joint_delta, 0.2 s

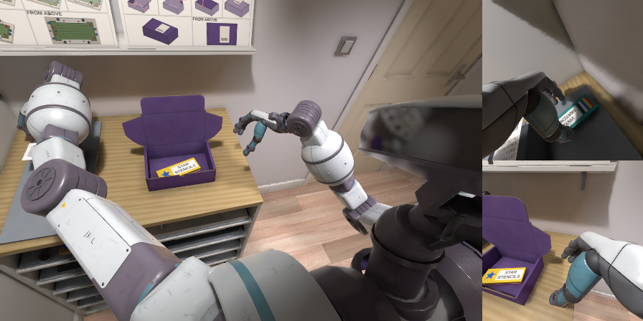R joints 54 25 -25 126 34 -91 60, 658 -32 1019, 3 50 -87, 100 -6 -1, 90, tips 21 3 153, 30 113 155, 6 113 154. L joints 94 34 -52 40 22 -89 84, 929 616 933, 0 2 -100, -7 -100 -2, 69, tips 21 -13 153, 30 -103 155, 5 -103 155. Torso joints 468. Base. Camera 80 272 1630, 59 -32 -74, -33 -93 14

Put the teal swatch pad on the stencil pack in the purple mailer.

R499500501500501501500499t500500500i500499500m500500500 L532448498392475488553500t500500500i500500500m500500500 B500500500
